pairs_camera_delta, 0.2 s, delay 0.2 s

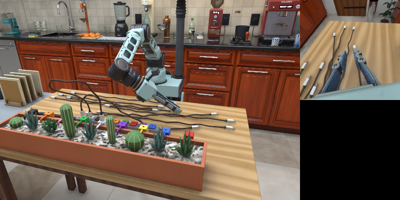R 106 35 914, 80 53 29, 11 33 -94, 23. Base. Camera 508, -2 -91 -42

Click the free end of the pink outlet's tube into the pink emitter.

position x=+56 y=+42 z=+4 rotation rx=+5.1 ry=+5.0 rz=-0.8 | base forward=+0 left=+0 turn_left=+0.0
